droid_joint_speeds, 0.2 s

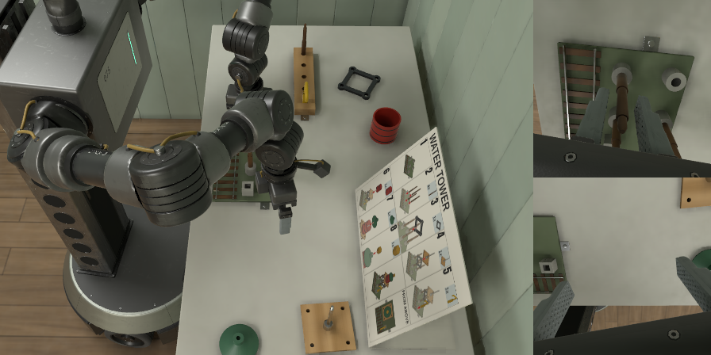R joints 121 27 -116 107 -71 23 147, 510 -210 992, 0 0 -100, 35 -94 0, 110. L joints 106 13 -112 126 -66 2 110, 397 105 871, 0 0 -100, 100 0 0, 29. Torso joints 674. Base. Camera 582 -835 1989, -9 57 -82, 99 14 0

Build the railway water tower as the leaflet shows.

[0.00, 0.00, 0.00, -0.01, 0.00, 0.00, 0.00, 0.00, 0.42, 0.14, 0.24, 0.12, -0.07, 0.50, 0.05, 0.74, 0.000, 0.000, 0.000, 0.00]
